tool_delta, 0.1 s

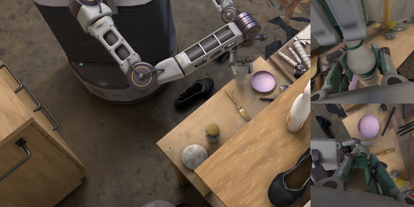R 160 1463 836, 1 100 1, -7 1 -100, 27. L 161 1551 830, 13 38 -92, -99 -1 -14, 54. Camera 2081, -12 90 41, 99 13 0

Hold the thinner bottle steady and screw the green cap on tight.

R500500502500500500488 L502500499500500500489
